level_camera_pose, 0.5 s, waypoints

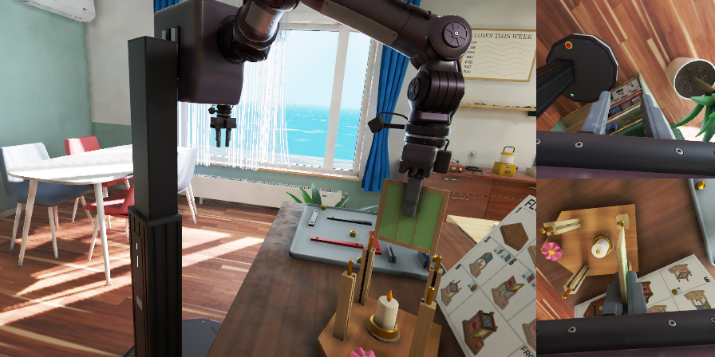R 272 174 523, -1 100 1, 55 0 83, 3. L -189 205 1360, 0 100 0, 74 0 67, 36. Base. Camera 422, 2 25 97, 100 -7 0
R568543381499600501555500583003 L453551590500600500574500567036 B500500500

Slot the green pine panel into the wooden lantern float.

R568546381499600501555500583000
